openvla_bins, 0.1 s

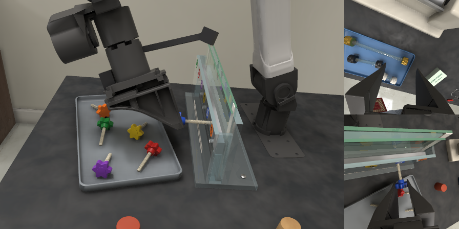R 9 10 516, 31 93 21, 7 20 -98, 26. L -51 252 60, -3 85 53, 18 53 -83, 75. Camera 357, 9 -84 -53

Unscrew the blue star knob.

128 128 128 88 127 127 55 128 128 128 128 128 128 255
